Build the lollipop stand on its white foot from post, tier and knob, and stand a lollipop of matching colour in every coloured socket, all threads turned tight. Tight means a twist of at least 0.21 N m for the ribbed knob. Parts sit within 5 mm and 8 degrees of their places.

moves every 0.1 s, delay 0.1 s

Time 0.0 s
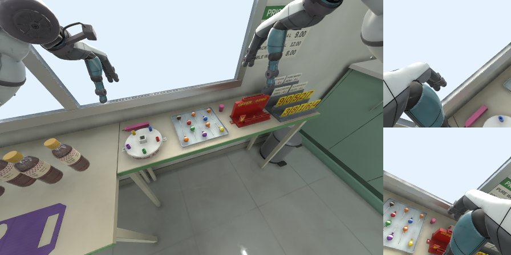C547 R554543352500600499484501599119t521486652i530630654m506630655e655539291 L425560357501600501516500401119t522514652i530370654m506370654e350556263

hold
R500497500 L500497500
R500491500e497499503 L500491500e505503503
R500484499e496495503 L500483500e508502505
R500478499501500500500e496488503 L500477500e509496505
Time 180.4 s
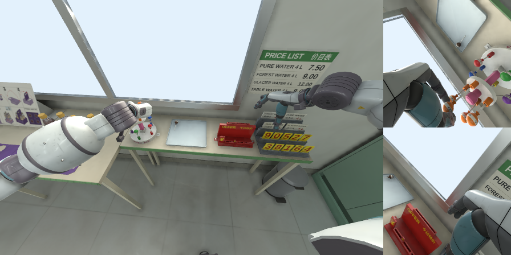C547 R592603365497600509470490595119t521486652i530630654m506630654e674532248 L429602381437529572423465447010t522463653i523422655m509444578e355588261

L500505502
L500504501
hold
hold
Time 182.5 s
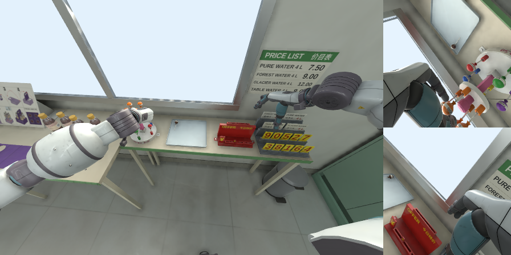C547 R592603365497600509470490595119t521486652i530630654m506630654e674532248 L429610382437529572423464447021t521471653i522414655m509445583e356591260

L505498495m499500506
L509496489m500500503
L512493483m500500502
L512490480499499498500e498498500
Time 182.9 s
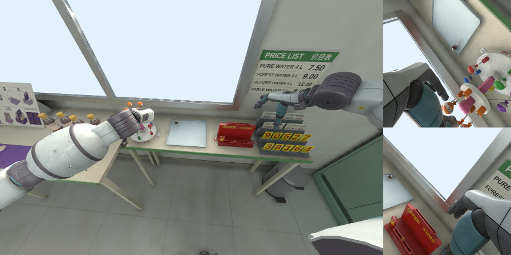C547 R592603365497600509470490595119t521486652i530630654m506630654e674532248 L431609379437529572423464447021t522471653i522412655m508446591e356592260

L502485477498496493500e493492495
L488480476496493488500
L475477474495490483500
L467475473494489481500
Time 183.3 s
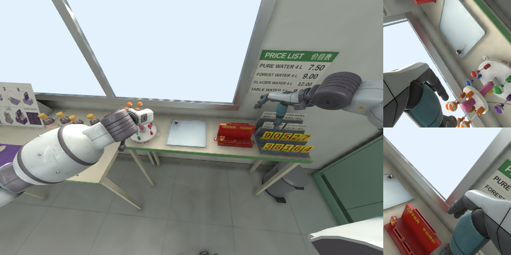C547 R592603365497600509470490595119t521486652i530630654m506630654e674532248 L431603370437536568423470444022t522471653i522412655m508446592e353589257

L467477477495489483500
L472480482495491486500
L480487488496493490500
L487491492498495494500
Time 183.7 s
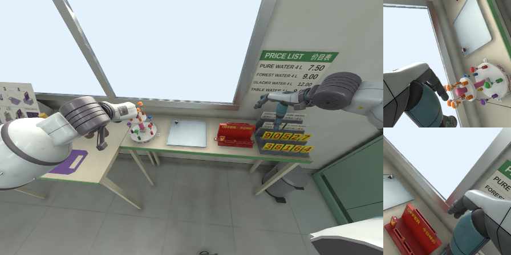C547 R592603365497600509470490595119t521486652i530630654m506630654e674532248 L419595360439556556425484435022t522471653i522412655m508446592e345581246

L494497496499497497500
L498499499
hold
hold
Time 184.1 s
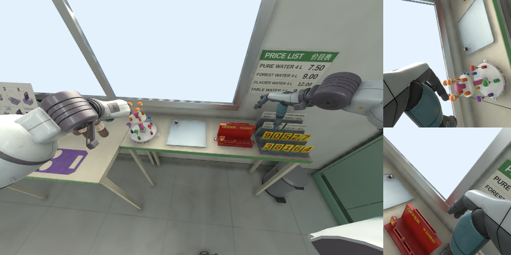C547 R592603365497600509470490595119t521486652i530630654m506630654e674532248 L416593357440561552428487432022t522471653i522412655m508446592e343578243

hold
hold
hold
hold
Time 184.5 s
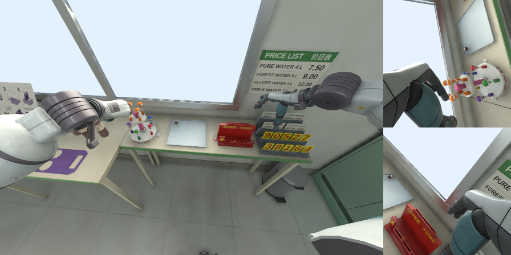C547 R592603365497600509470490595119t521486652i530630654m506630654e674532248 L416593357440561552428487432022t522471653i522412655m508446592e343578243

hold
hold
hold
hold
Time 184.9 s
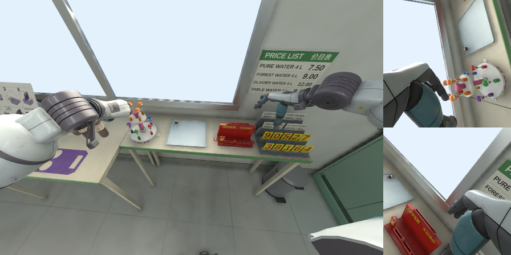C547 R592603365497600509470490595119t521486652i530630654m506630654e674532248 L416593357440561552428487432022t522471653i522412655m508446592e343578243

done
